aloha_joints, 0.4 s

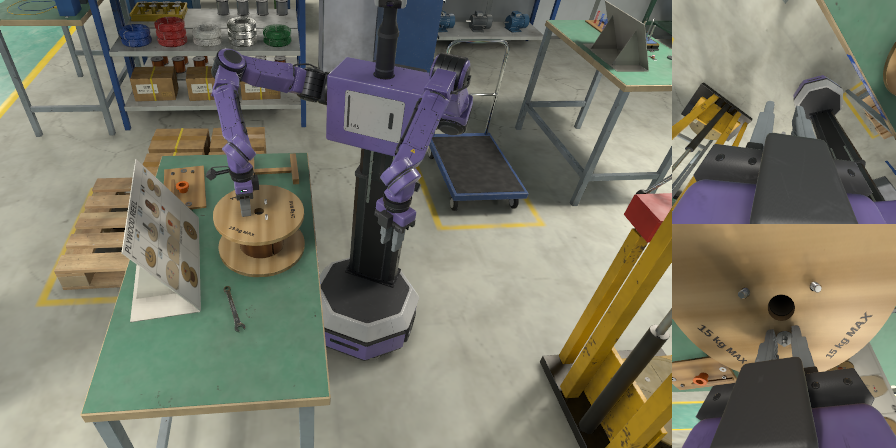R joints 122 47 46 99 -47 -82 -63, 520 -264 1022, 0 0 -100, 81 59 0, 23. L joints 144 -2 4 82 19 -72 -2, 572 212 1114, 0 0 -100, -44 -90 0, 28. Torso joints 828. Base. Camera 1499 407 1981, -71 -27 -66, -38 92 3
[2.505, -0.031, 0.064, 1.439, 0.328, -1.252, -0.027, 0.30, 2.137, 0.828, 0.808, 1.734, -0.825, -1.434, -1.095, 0.24, 0.828, 0.000, 0.000, 0.000]

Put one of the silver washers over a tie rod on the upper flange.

[2.504, -0.031, 0.064, 1.437, 0.328, -1.253, -0.027, 0.30, 2.134, 0.828, 0.807, 1.732, -0.827, -1.431, -1.097, 0.35, 0.828, 0.000, 0.000, 0.000]
